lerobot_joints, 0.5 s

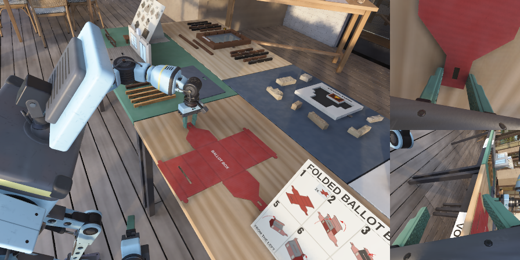R joints 79 81 -57 131 -43 47 16, 367 -177 838, -5 91 -42, -3 42 91, 90. L joints 137 46 -106 74 -80 85 -40, 620 364 816, -1 0 -100, -92 -39 1, 39. Torso joints 269. Base. Camera 439 -575 1587, 17 75 -64, 98 -16 8
{"right_j1.pos": 79.4, "right_j2.pos": 80.6, "right_j3.pos": -57.2, "right_j4.pos": 130.8, "right_j5.pos": -42.8, "right_j6.pos": 46.7, "right_j7.pos": 16.4, "right_grip.pos": 82, "left_j1.pos": 137.1, "left_j2.pos": 46.3, "left_j3.pos": -106.3, "left_j4.pos": 74.2, "left_j5.pos": -80.2, "left_j6.pos": 85.2, "left_j7.pos": -40.4, "left_grip.pos": 35, "t1.pos": 269.3, "forward.pos": 0.0, "left.pos": 0.0, "turn_left.pos": 0.0}

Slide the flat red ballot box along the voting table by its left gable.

{"right_j1.pos": 80.5, "right_j2.pos": 79.3, "right_j3.pos": -62.6, "right_j4.pos": 131.2, "right_j5.pos": -45.3, "right_j6.pos": 43.5, "right_j7.pos": 15.3, "right_grip.pos": 82, "left_j1.pos": 141.7, "left_j2.pos": 61.2, "left_j3.pos": -106.9, "left_j4.pos": 108.9, "left_j5.pos": -82.9, "left_j6.pos": 85.5, "left_j7.pos": -20.6, "left_grip.pos": 27, "t1.pos": 269.9, "forward.pos": 0.0, "left.pos": 0.0, "turn_left.pos": 0.0}
